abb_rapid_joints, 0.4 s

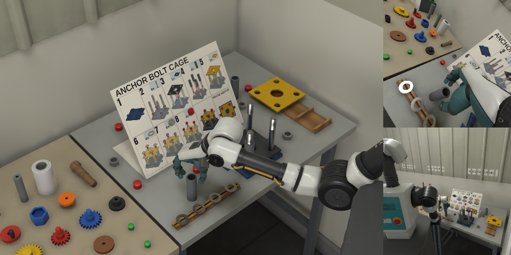R joints 26 -2 75 -8 -64 9, 590 -227 96, 0 0 -100, 99 -13 0, 46, tips 15 16 124, 24 77 125, 6 78 125, -10 41 66, -22 39 60. Torso joints 456. Base. Camera 193 784 1237, 27 -70 -66, -94 -34 -2
MoveAbsJ [25.7,-2.2,74.5,-7.6,-63.7,8.7], vmax, fine, tool0;
g_MoveTo 46.5;
Set_thumb [15.3,16.0,124.1];
Set_index [23.6,77.3,125.3];
Set_middle [5.8,77.7,125.3];
Set_ring [-9.8,40.6,65.8];
Set_little [-21.5,39.3,59.6];
Set_torso [455.8];
Set_base [0.0,0.0,0.0];

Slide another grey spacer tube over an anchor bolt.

MoveAbsJ [25.3,-2.1,71.3,-7.7,-60.0,9.2], vmax, fine, tool0;
g_MoveTo 46.2;
Set_thumb [15.2,16.0,124.1];
Set_index [23.6,76.7,125.3];
Set_middle [5.7,77.3,125.4];
Set_ring [-10.0,40.4,65.3];
Set_little [-20.8,39.5,59.2];
Set_base [0.1,-0.1,0.0];
